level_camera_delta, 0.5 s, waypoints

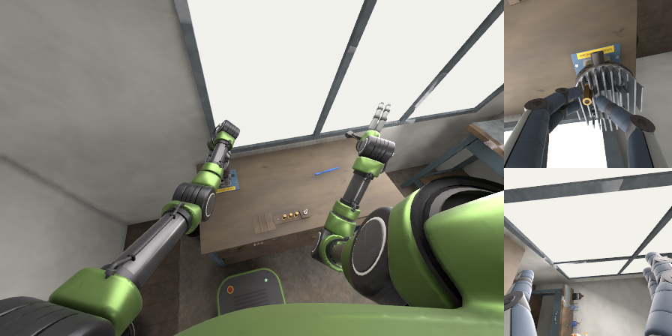R 487 494 561, 46 0 89, 0 -100 0, 126, tips 0 -87 139, 12 86 140, -12 85 140. L -163 752 579, 3 100 10, -100 2 9, 21, tips 0 20 146, 12 -17 147, -12 -19 146. Base. Camera 1029, 0 82 57, 100 0 0

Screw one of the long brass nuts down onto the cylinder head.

R500500499500500500499t500500500i500501499m500500499 L500496498513365474500t500499500i500499500m500501500 B500500500
